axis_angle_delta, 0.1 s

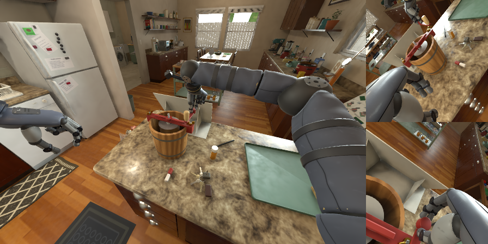R 651 -124 1195, -6 5 -100, 84 -54 -8, 18, tips 15 30 124, 24 61 125, 7 63 125, -10 42 56, -22 42 51. L 419 300 1244, 0 0 -100, -62 78 0, 30, tips 15 -24 124, 24 -69 125, 6 -69 125, -10 -40 66, -21 -39 59. Base. Camera 136 -11 1515, 79 -10 -61, -12 -99 0

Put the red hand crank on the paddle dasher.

right position: 2.3 5.7 0.8; rotation: 0.11 -0.01 0.99 5.2; gripper: 0.3; thumb: 0.2 1.7 -0.5; index: -0.2 -0.7 -0.3; middle: -0.1 -0.9 -0.3; ring: 0.0 0.0 0.0; little: 0.1 -0.1 0.1
left position: 0.0 0.0 0.0; rotation: -1.00 0.05 -0.04 0.1; gripper: 2.9; thumb: 0.0 -0.1 0.0; middle: -0.1 0.0 -0.1; ring: 0.0 0.0 0.0; little: 0.0 0.0 0.0
base: 0.0 0.0 0.0
